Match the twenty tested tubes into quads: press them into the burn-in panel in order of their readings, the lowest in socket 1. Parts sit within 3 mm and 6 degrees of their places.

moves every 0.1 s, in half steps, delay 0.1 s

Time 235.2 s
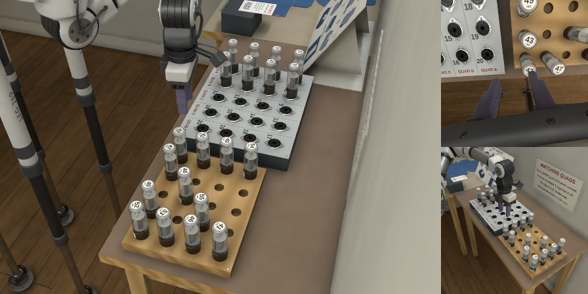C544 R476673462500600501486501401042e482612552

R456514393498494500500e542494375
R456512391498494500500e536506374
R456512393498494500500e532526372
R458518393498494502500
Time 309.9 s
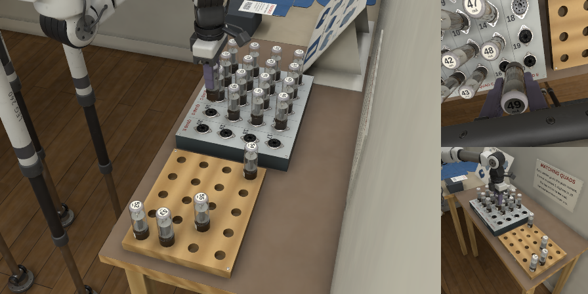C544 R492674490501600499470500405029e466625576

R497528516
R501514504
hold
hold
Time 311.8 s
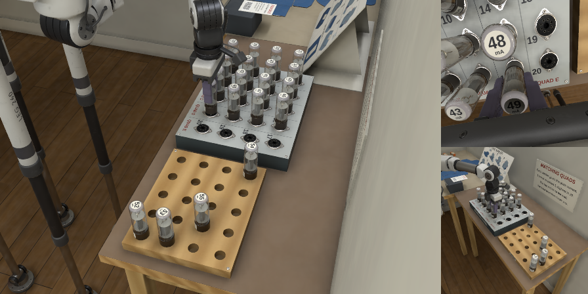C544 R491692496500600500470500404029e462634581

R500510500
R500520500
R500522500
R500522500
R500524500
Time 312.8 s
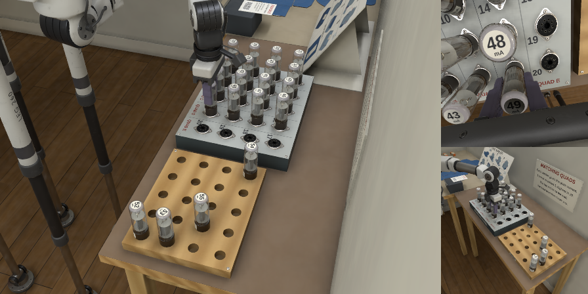C544 R491693496500600500470500404029e462635581

hold
R500498500500500502513
R500500500
hold
R500502500
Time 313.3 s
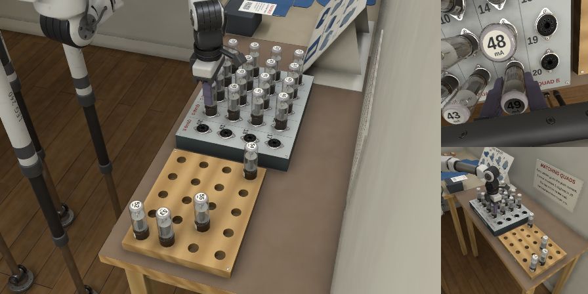C544 R491693496500600500471500404036e462635581

hold
hold
hold
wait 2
R500478500
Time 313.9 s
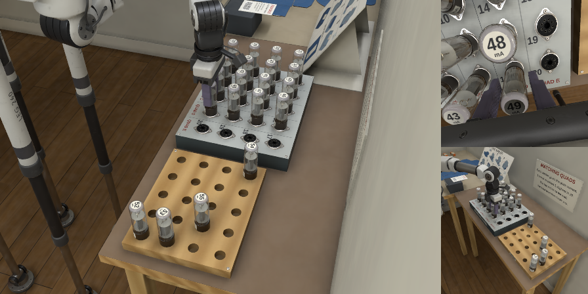C544 R491693496500600500470500404042e462635581

R500454500
R500422500
R499404496500498500500
R493396483500496500500
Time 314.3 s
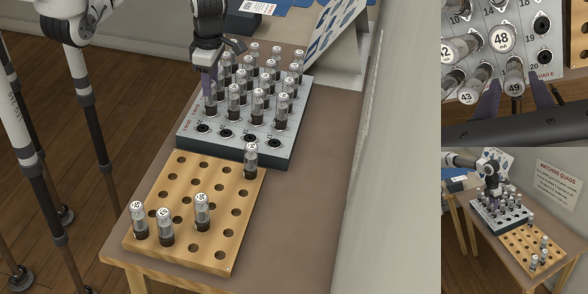C544 R491682496500600500471500404042e461631581

R484406463500494500500
R473436432500492500500
R463470408500490500500
R457498395500490500500
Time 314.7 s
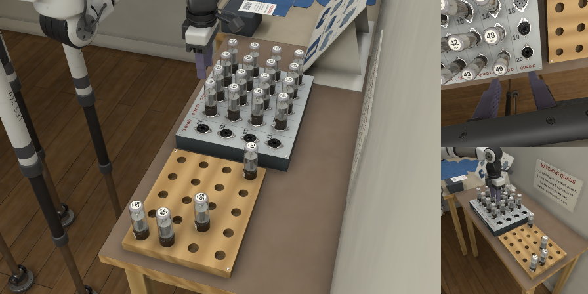C544 R487666487500600500475500403042e465620575

R456512393500488500500
R455516395500488502500
R455518395498488502500e567498396
R456518393498488500500e564504389
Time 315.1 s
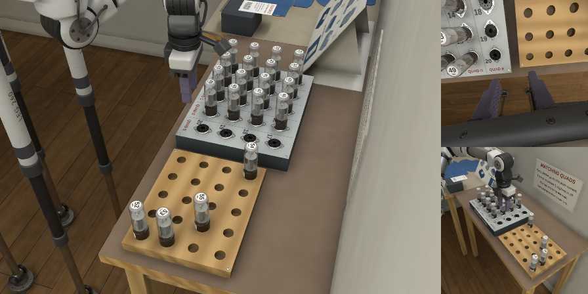C544 R479668466500600501483501401042e478612558

R456520393498488500500
R455518395498488500500e545502380
R455516395498488500500e543520380
R455518395498488500500
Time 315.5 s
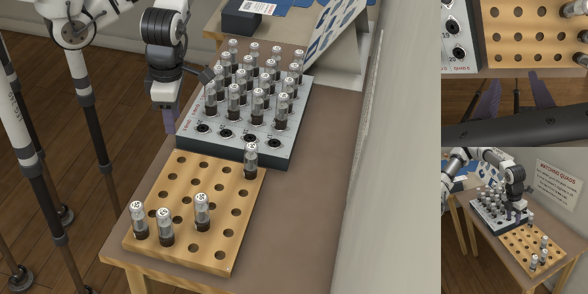C544 R470672445500600501491501400042e490612535

R458518393498490500500
R457518395498490500500
R457518395498490500500
R459522397498492500500
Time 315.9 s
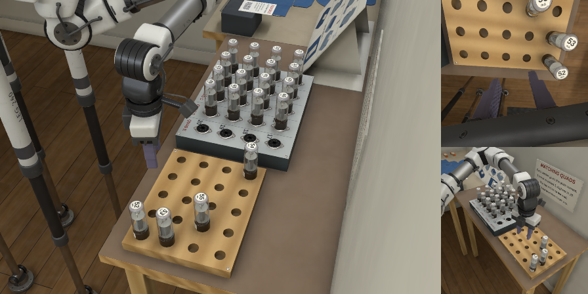C544 R462675423500600501499501400042e495614510

R462526404498494500500
R470530426498494500500
R482530452
R492520478
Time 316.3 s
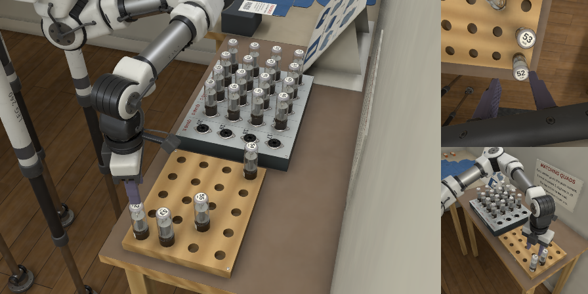C544 R455681406500600501504501400042e493615489

R499510492
R500504498
hold
hold
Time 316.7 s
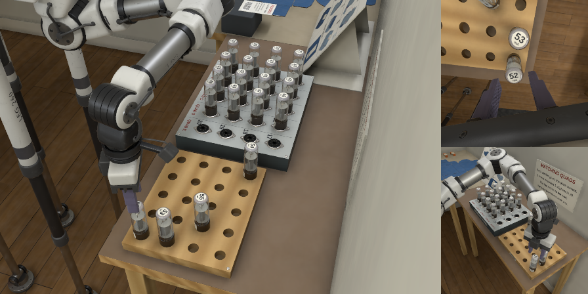C544 R455683404500600500504500400042e493616486

hold
R500518502
R500538502
R502556502
R502560500
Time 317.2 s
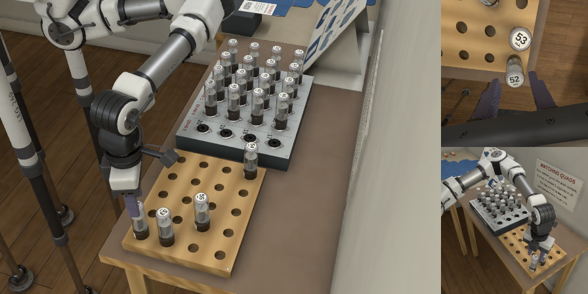C544 R455688404500600500504500400042e493618485

R500558502
R500548502500500500479
R500532500
hold
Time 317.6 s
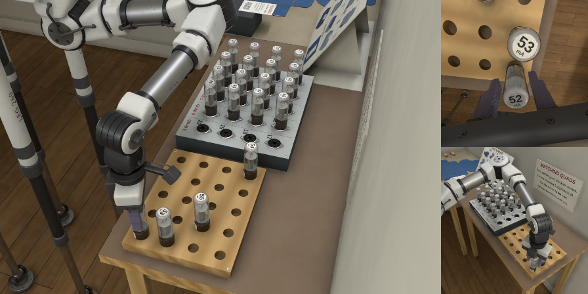C544 R455699405500600500504500400042e495623484

R500504500
hold
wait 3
R500480500
R500456500
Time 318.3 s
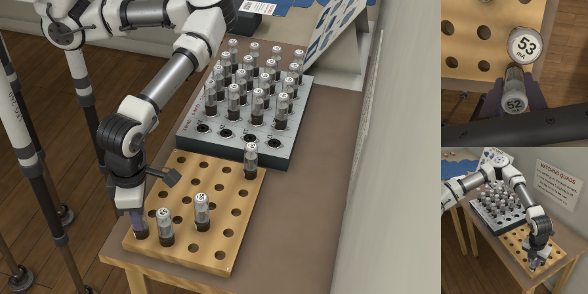C544 R455700405500600500504500400029e495624484

R500424498
R502404500
R510394510500502500500
R525400521500506500500
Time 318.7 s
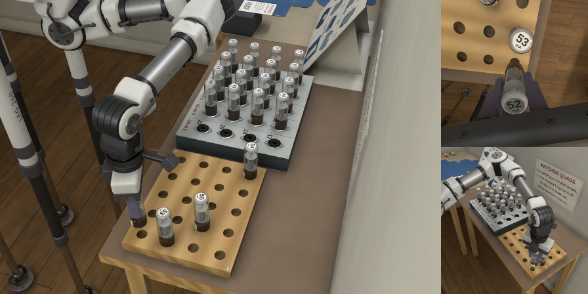C544 R455686405500600500504500400029e493618486

R550420539500508500500
R570444555502508500500
R582466567502508500500
R586478568502510500500
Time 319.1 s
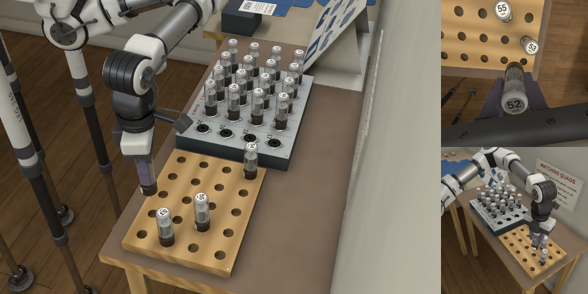C544 R464670412500600500499500400029e494612497

R588484568500510500500
R589484570500510500500
R589484570500512498500
R589486570502512498500
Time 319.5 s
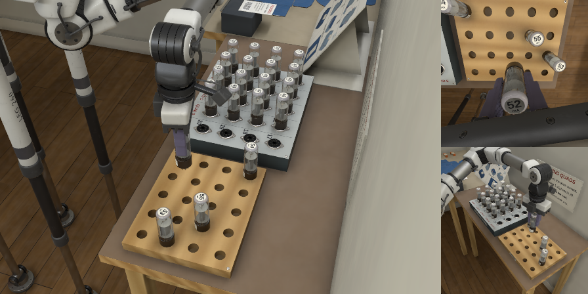C544 R481666426500600499492499400029e495614515

R588486568502512498500
R589486570502510500500
R589484570500510500500
R589484570500512498500
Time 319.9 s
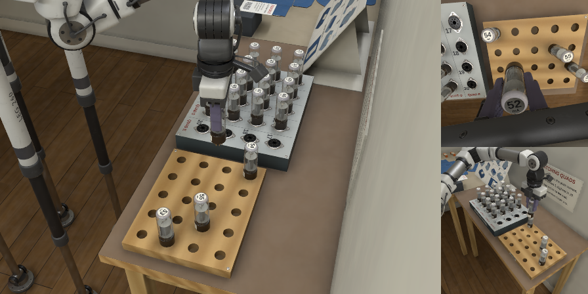C544 R498663440500600500484500401029e493617529

R587488570502512498500
R589494570502510498500
R588508568502508500500
R582526565500508498500
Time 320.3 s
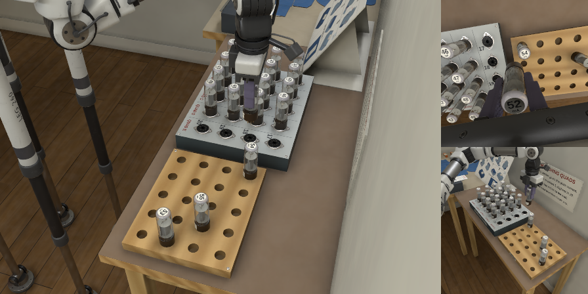C544 R516661454500600500476500403029e491619539

R564556552500508498500
R543578534500506498500
R522578516500504500500
R507562505
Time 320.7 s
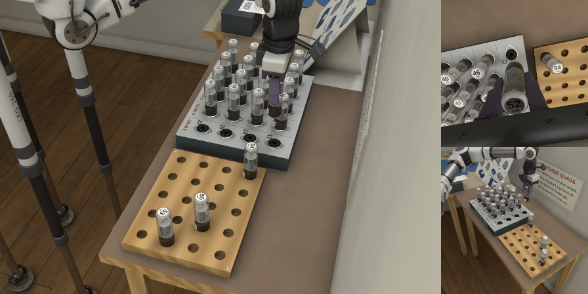C544 R529670465500600500472500404029e490626545

R500534502
R498516500
hold
hold
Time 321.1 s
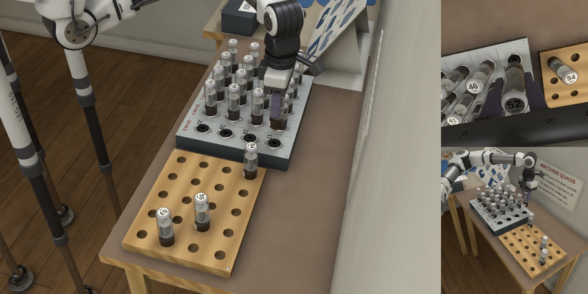C544 R529679466500600499471499404029e490630547

hold
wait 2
R502518500
R502536502
R502550502
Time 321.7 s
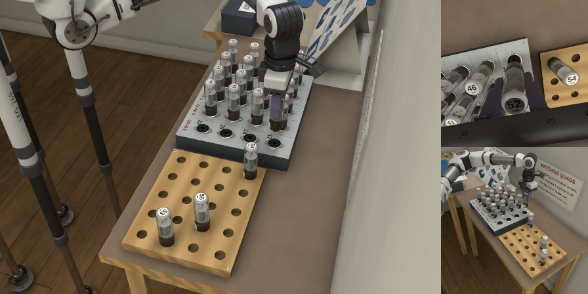C544 R529681466500600500471500404029e490631547

R500546500
R500534500
R500522500
R500516500
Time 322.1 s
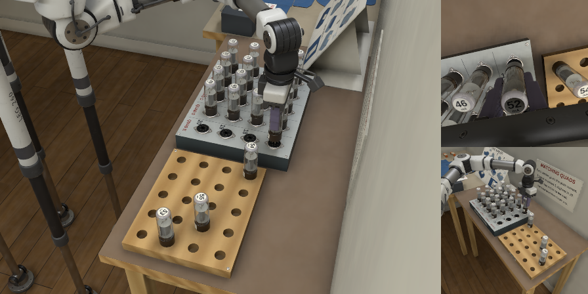C544 R530689466500600500471500404029e491635547

R500514500
hold
hold
hold
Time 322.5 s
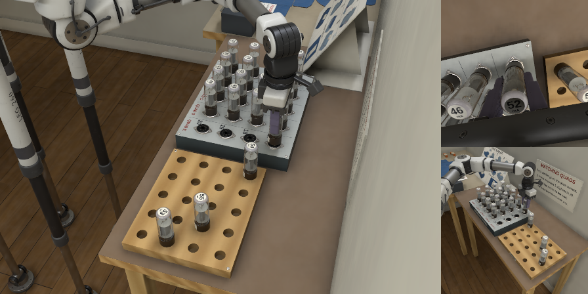C544 R530692466500600499471499404029e491637547

R500510500
R500520500
R500524500
R500522500
R500524500
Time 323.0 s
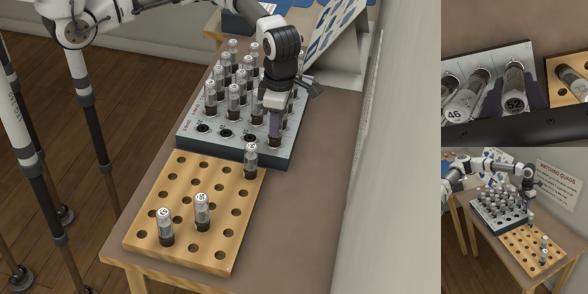C544 R530693466500600499471499404029e491637547

R500522500
R500510500
R500498500
R500494500
hold
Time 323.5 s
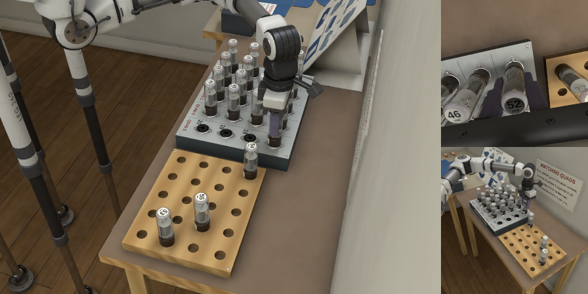C544 R530693466500600500471499404029e491637547

hold
R500498500500500500513
R500500500
hold
hold
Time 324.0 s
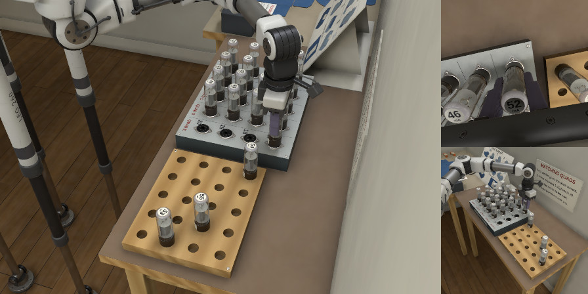C544 R530693466500600499471499404029e491637547

hold
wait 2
R500480500
R500454500
R500422500500502500500
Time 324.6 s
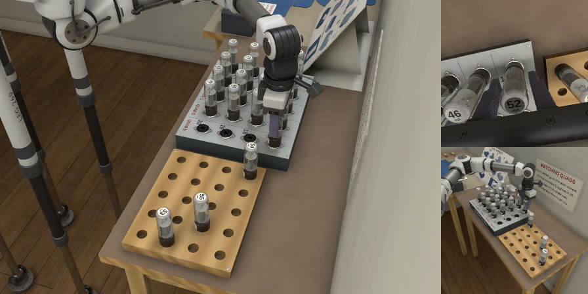C544 R530692466500600499471499404042e491637547

R496402497500504500500
R481400480502508500500
R464414461500510500500
R442448439500514500500
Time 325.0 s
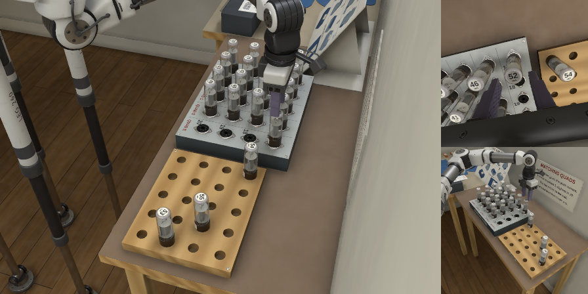C544 R529674465500600500468500405042e490628546

R427478427500514500500
R421504417500516500500
R419514415500518500500
R419518415500518502500
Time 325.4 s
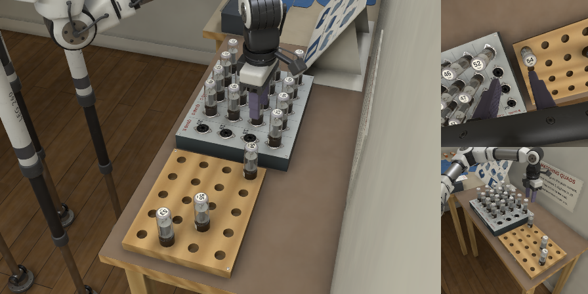C544 R516668451500600500459500409042e493623537

R419518417500518502500
R421518417500518502500
R419518417500518500500
R419518417500518500500
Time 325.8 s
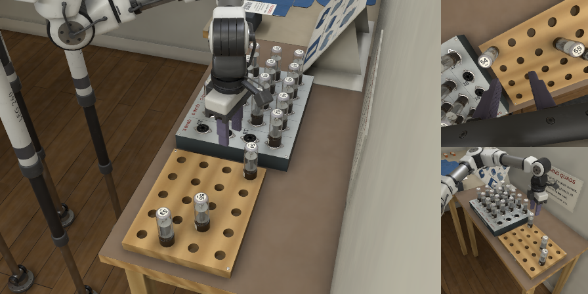C544 R500671434500600500448500415042e496624523

R421518417498518500500
R421518417498516500500
R421520417500514500500
R423522418500514500500
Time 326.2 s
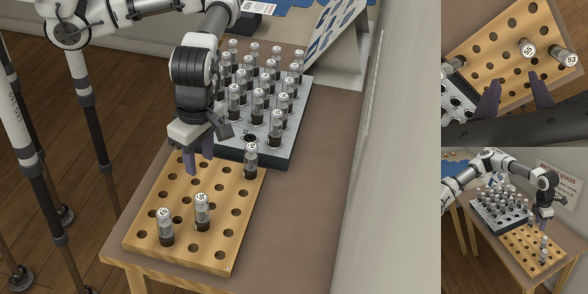C544 R484675417500600500438500422042e498624506

R426526422500512502500
R443530441498510502500
R464530463
R485522483
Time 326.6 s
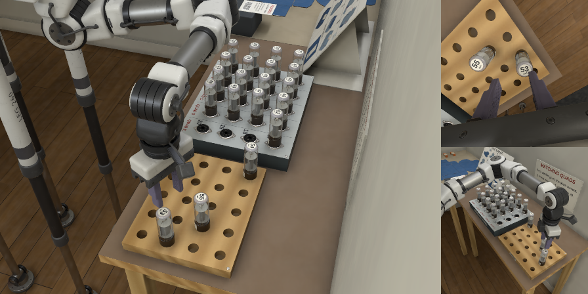C544 R470680402500600500431500427042e496626488

R495512493
hold
hold
hold
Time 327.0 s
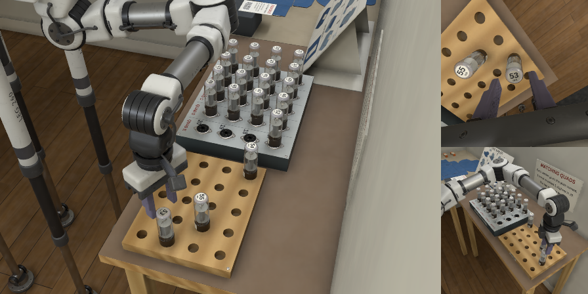C544 R468683400500600500431500428042e496627486

R502518502
R502538502
R502556502
R500560500
R500558500
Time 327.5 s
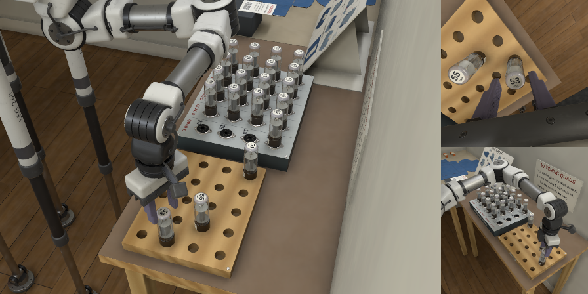C544 R469689400500600500431500428042e496630486

R500550500500500498479
R500532500
R500514500
hold
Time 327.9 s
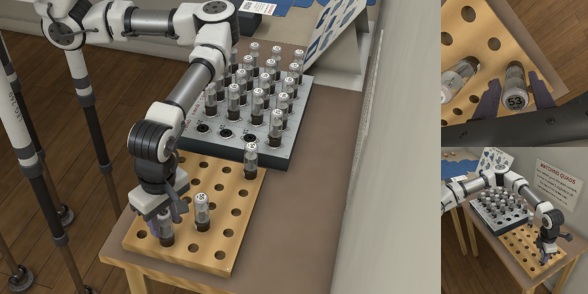C544 R468699400500600500431500428042e497635486

hold
hold
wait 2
R500480500
R500456500
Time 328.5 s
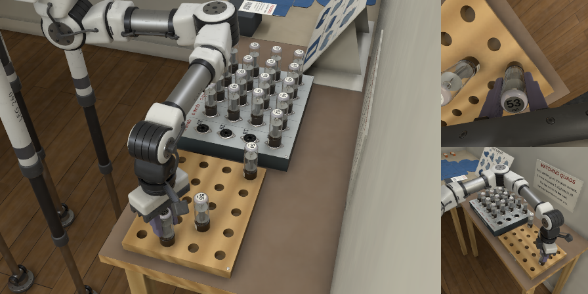C544 R468700400500600500431500427029e497635486

R500424500
R498402500
R498388500500496502500
R500386502500492502500
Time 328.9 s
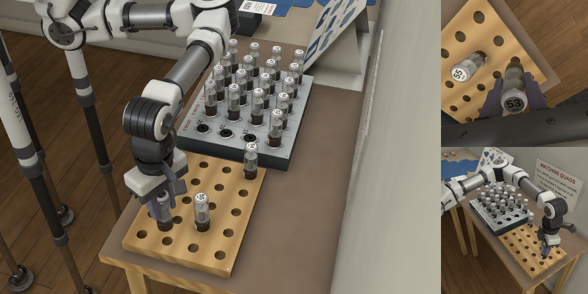C544 R468684400500600500431500427029e496628486

R510392514500488500500
R521404530500486500500
R539436557500486500500
R553470578502486500500
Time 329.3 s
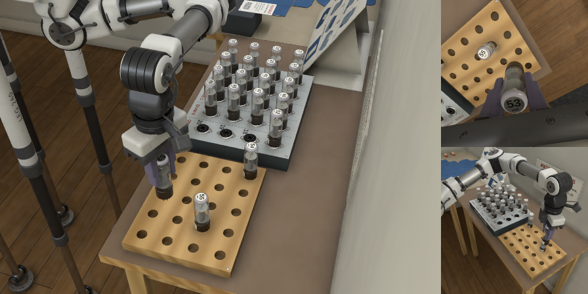C544 R471663404500600499437499422029e494618489

R563498592502484500500
R565512594502482500500
R565516594500482500500
R563518594500482500500
